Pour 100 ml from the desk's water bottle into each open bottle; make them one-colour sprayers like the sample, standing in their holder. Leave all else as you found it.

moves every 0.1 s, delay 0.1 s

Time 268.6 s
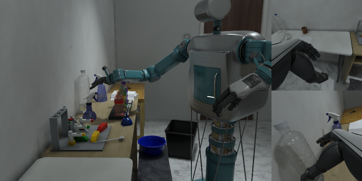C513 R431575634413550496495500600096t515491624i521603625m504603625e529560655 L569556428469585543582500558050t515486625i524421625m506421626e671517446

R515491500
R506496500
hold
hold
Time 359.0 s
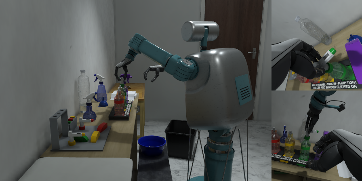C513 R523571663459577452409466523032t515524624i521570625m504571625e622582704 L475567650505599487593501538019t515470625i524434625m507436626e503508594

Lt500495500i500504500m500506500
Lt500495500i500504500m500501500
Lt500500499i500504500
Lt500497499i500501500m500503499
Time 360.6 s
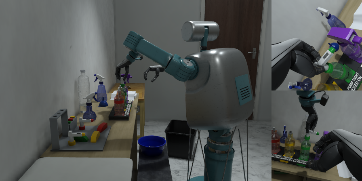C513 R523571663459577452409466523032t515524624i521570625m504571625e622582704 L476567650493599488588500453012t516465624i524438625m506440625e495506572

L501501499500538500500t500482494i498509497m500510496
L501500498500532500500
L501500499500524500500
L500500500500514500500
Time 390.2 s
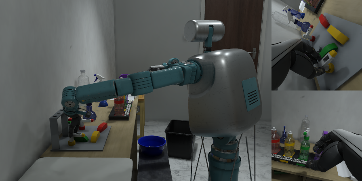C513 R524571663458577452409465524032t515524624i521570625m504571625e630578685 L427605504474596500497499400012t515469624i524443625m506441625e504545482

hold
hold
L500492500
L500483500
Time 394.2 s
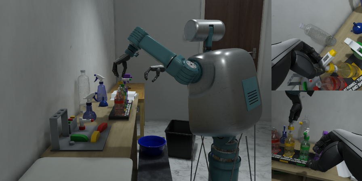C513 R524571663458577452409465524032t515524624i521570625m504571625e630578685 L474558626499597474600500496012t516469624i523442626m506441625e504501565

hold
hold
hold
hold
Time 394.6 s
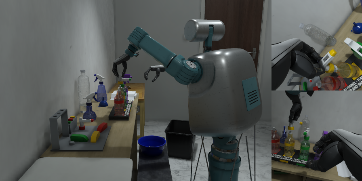C513 R524571663458577452409465524032t515524624i521570625m504571625e630578685 L474558626499597474600500496012t516469624i523442626m506441625e504501565

hold
hold
hold
hold
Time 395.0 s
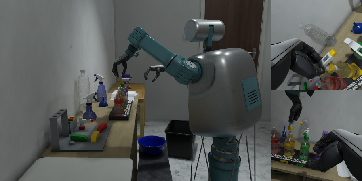C513 R524571663458577452409465524032t515524624i521570625m504571625e630578685 L474558626499597474600500496012t516469624i523442626m506441625e504501565

hold
hold
hold
hold
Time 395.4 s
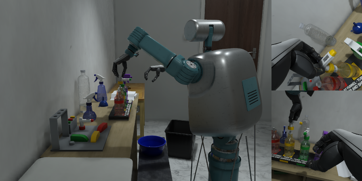C513 R524571663458577452409465524032t515524624i521570625m504571625e630578685 L474558626499597474600500496012t516469624i523442626m506441625e504501565

hold
hold
hold
hold
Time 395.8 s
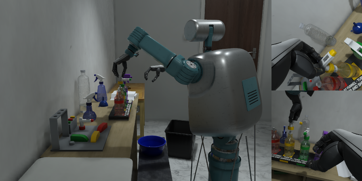C513 R524571663458577452409465524032t515524624i521570625m504571625e630578685 L474558626499597474600500496012t516469624i523442626m506441625e504501565

hold
hold
hold
hold
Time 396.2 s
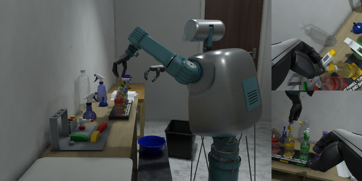C513 R524571663458577452409465524032t515524624i521570625m504571625e630578685 L474558626499597474600500496012t516469624i523442626m506441625e504501565

hold
hold
hold
Lt501482494i499511496
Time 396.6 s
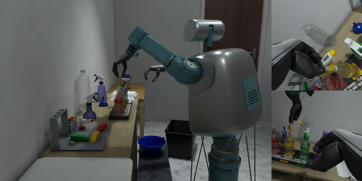C513 R524571663458577452409465524032t515524624i521570625m504571625e630578685 L474558626499597474600500496012t516469624i523442626m506441625e504501565

hold
hold
hold
hold
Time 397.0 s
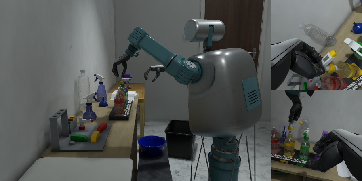C513 R524571663458577452409465524032t515524624i521570625m504571625e630578685 L474558626499597474600500496012t515469624i525443625m506441625e504501565

hold
hold
hold
hold
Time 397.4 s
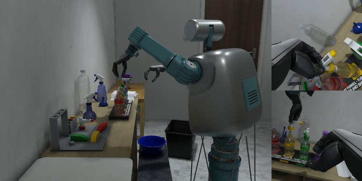C513 R524571663458577452409465524032t515524624i521570625m504571625e630578685 L474558626499597474600500496012t515469624i525443625m506441625e504501565

hold
hold
hold
L499502499501498498500
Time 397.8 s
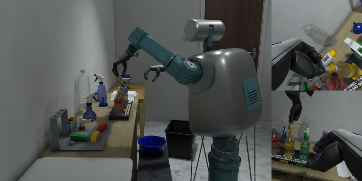C513 R524571663458577452409465524032t515524624i521570625m504571625e630578685 L474558626499597474600500496012t515469624i525443625m506441625e504501565

L499505498502496497500
L499509498502496497500
L499511499
L499512500501499499500
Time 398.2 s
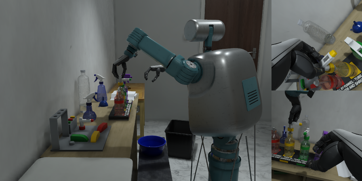C513 R524571663458577452409465524032t515524624i521570625m504571625e630578685 L474561626503597476600497500012t515469624i525443625m506441625e502503564

L499513500
L500512500t503481494
L500510500500502500500
L501506500500508500500
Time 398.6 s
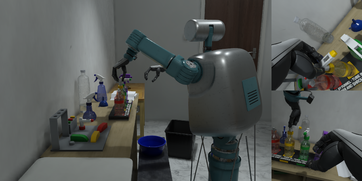C513 R524571663458577452409465524032t515524624i521570625m504571625e630578685 L474566626504597477600496500012t515469624i525443625m506441625e501505564

L501502500500517500500e496496488
L502501500500528500500
L503501500500536500500
L503501500500540500500e486502465
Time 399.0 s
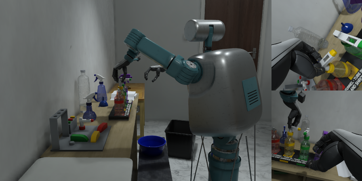C513 R524571663458577452409465524032t515524624i521570625m504571625e630578685 L474566626495597477593496464012t516469624i525443625m506442625e498504556

L503501499500542500500
L503501499500542500500
L502501498501541499500e486513464
L502501498500541499500
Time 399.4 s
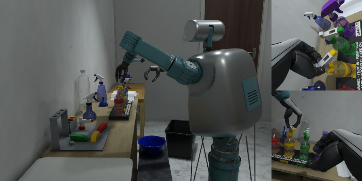C513 R524571663458577452409465524032t515524624i521570625m504571625e630578685 L475566626483597484557496418012t516469624i525443626m506442625e492507541

L502501497500541500500
L501501497500541500500
L500501497500541500500
L500501497500541500500
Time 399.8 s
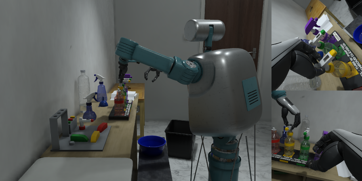C513 R524571663458577452409465524032t515524624i521570625m504571625e630578684 L475566625477597496501496400012t516469624i525443626m506442625e488515531

L500501497500541500500e494518498
L499500497500541500500
L499500497500542500500i497511496m500506498
L499501497499542500500
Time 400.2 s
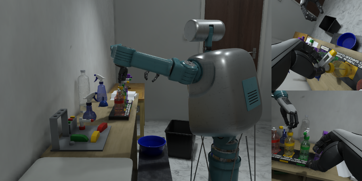C513 R524571663458577452409465524032t515524624i521570625m504571625e630578685 L475566624479597510446496416012t516469624i525443626m506441625e486523532

L499501497499542500500
L498501498500541500500e501507534
L497501498500540500500
L498501499500533501500
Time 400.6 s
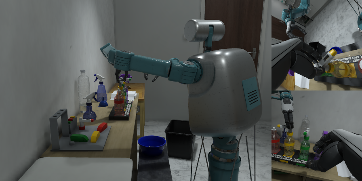C513 R524571663458577452409465524032t515524624i521570625m504571625e630578685 L475567624488597520408497461012t516469624i524442626m507441625e486527545

L499501499500524501500
L499500499500513501500
hold
hold
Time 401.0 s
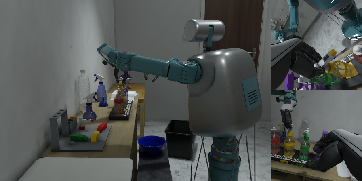C513 R524571663458577452409465524032t515524624i521570625m504571625e630578685 L475567623493597522402497482012t516469624i524442626m507441625e487528552

hold
hold
hold
hold
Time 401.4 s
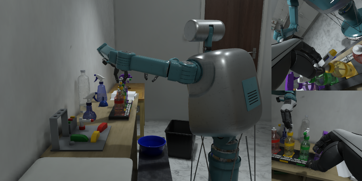C513 R524571663458577452409465524032t515524624i521570625m504571625e630578685 L475567623492597522402496482012t516469624i524442626m507441625e487528552

hold
Lt500491497i499506498m500504498
Lt501500500i500501500m500501500
Lt500501500i500499500m500499500
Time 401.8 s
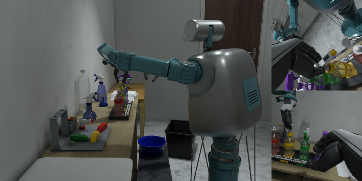C513 R524571663458577452409465524032t515524624i521570625m504571625e630578685 L475567623492597522402496482013t516470624i525442626m507441625e487528552

Lt500501500i500498500m500498500
L500501500t500501500i500497500m500497500
Lt500502500i500497500m500497500
Lt500507500i499489500m500491500
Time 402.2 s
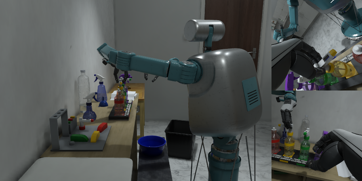C513 R524571663458577452409465524032t515524624i521570625m504571625e630578685 L475567623492597522402496482018t516471625i525439626m507438626e487528552

Lt499509500i499488500m500489500
Lt499506500
Li500496500
Lm499499500
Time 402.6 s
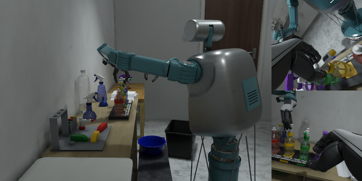C513 R524571663458577452409465524032t515524624i521570625m504571625e630578685 L475567623492597522402496482036t515479625i524427626m507428626e487528552

hold
L500498500500499500500t500501500m500499500
L500494500500496500500
L500488501500491500500
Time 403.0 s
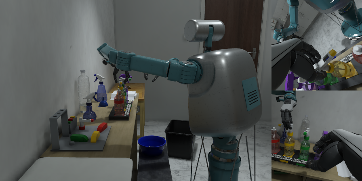C513 R524571663458577452409465524032t515524624i521570625m504571625e630578685 L475566623492597522402496480038t515480625i524427626m507427626e487528551

L501483501500484500500e499489485
L501485501500475500500e497489477
L501492501501466500500e496491466
L501499501501457499500e497492460
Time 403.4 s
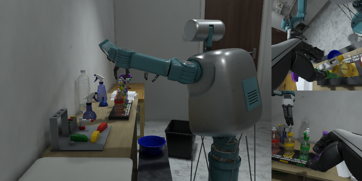C513 R524571663458577452409465524032t515524624i521570625m504571625e630578685 L475560624484597518415496448038t515480625i524427626m507426626e486524542

L501501502501450499500
L501499502501448500500
L501499502502450500500e508475481
L501500503502452500500
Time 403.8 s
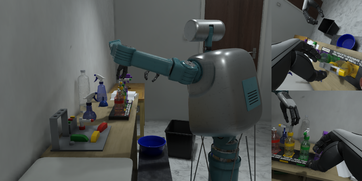C513 R524571663458577452409465524032t515524624i521570625m504571625e630578685 L475561624476597504470496405038t515480625i524427626m507426626e488517530

L500500502501452500500e513468503
L499500502501452500500e511475513
L499499502501449500500e509483523
L498501502501444500500
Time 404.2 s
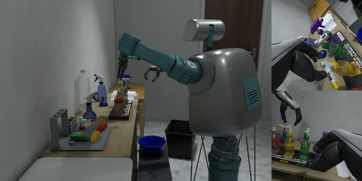C513 R524571663458577452409465524032t515524624i521570625m504571625e630578684 L475561624478597488538498408038t515480625i524427626m507426626e492507535

L498500502501442501500
L498499501500443502500
L499499500500447501500e520490548
L499500500500452501500
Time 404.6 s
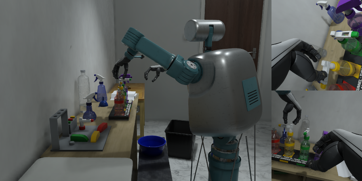C513 R524571663458577452409465524032t515524624i521570625m504571625e630578685 L474560624491597476593499463038t515480625i524427626m507426626e499501554

L500505500500461501500
L500514500499471500500
L500517499499480500500
L500514500500488500500t500499500i500503500m500501500
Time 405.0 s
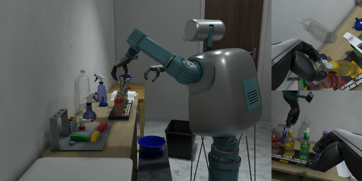C513 R524571663458577452409465524032t515524624i521570625m504571625e630578684 L474565624502596474600500508038t515480625i524427626m507426626e502504566

L500508500500494500500t500494500i500508500m500506500e503502506
R500500500 L500503500500498500500
L500500500t500495500i500508499m500506500
Lt500495500i500508499m500506500
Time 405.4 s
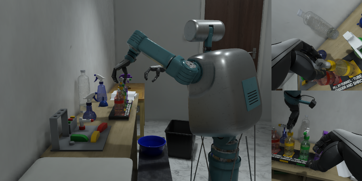C513 R524571663458577452409465524032t515524624i521570625m504571625e630578685 L475567624503597474599500514026t515474625i524435626m507432626e503505568

Lt500495500i500507500m500506500
Lt500495500i500505500m500506500
Lt500495500i500501500m500506500
Lt499500500m500506500
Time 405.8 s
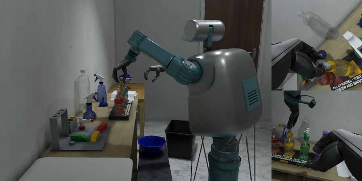C513 R524571663458577452409465524032t515524624i521570625m504571625e630578685 L475567624503597474599500513015t516470625i524440626m507439626e503505568

Li500500499m500506499
Lt500494498i499505498m499503498
Lt501485496i499508498m499504497
Lt502478493i498510497m499506496
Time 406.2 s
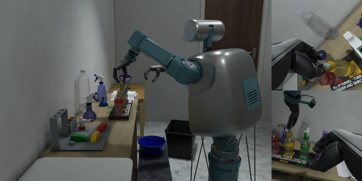C513 R524571663458577452409465524032t515524624i521570625m504571625e630578685 L475567624503597474599500513013t515470624i524442625m506442625e503505568

L500500500500505500500m500508496
L500500500500514500500
L501500500500525500500
L501500500500535500500
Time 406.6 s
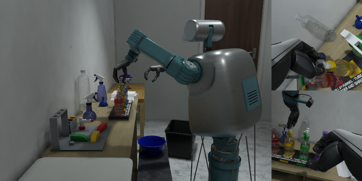C513 R524571663458577452409465524032t515524624i521570625m504571625e630578685 L474567624498597474600500494012t515468624i524442625m507442625e501504563

L501500500500542500500e486496462
L501500499500544500500
L501500499500543500500
L500500499500543499500e484512460
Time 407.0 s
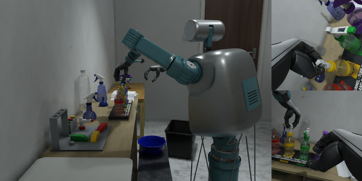C513 R524571663458577452409465524032t515524624i521570625m504571625e630578685 L474567624483596479578500438012t515468624i524442625m507442625e495504547

L500501499500543499500
L500500499500543500500e488517466
L500501499500543500500
L500501499500544500500
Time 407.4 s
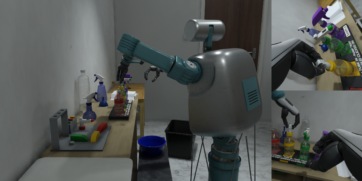C513 R524571663458577452409465524032t515524624i521570625m504571625e630578685 L474567624475596493527500404012t515468624i524442625m507442625e490511532

L499500498500544500500
L499500498500543500500e493520493
L499501499500544500500
L499501500500544500500
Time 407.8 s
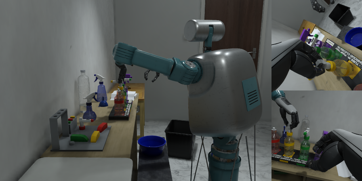C513 R524571663458577452409465524032t515524624i521570625m504571625e630578685 L474567624476597509466500406012t515468624i524442625m507442625e487520528

L499501500500544500500
L500500500500544501500
L500500500500545501500e501508536
L500500500500544501500
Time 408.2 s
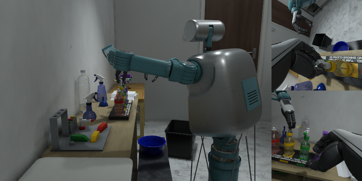C513 R524571663458577452409465524032t515524624i521570625m504571625e630578685 L474567625486597521417500444012t515468624i524442625m507442625e485527539

L500500500500538500500t502481494i498511496m499507497
L500500500500530500500
L500500500500519501500
hold
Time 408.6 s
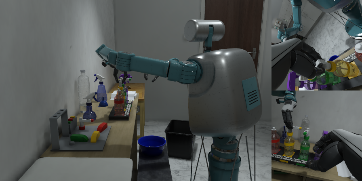C513 R524571663458577452409465524032t515524624i521570625m504571625e630578685 L475567625497596526401501485012t515468624i524442625m507442625e487529553

hold
hold
hold
Lt501488496i499507497m499505498
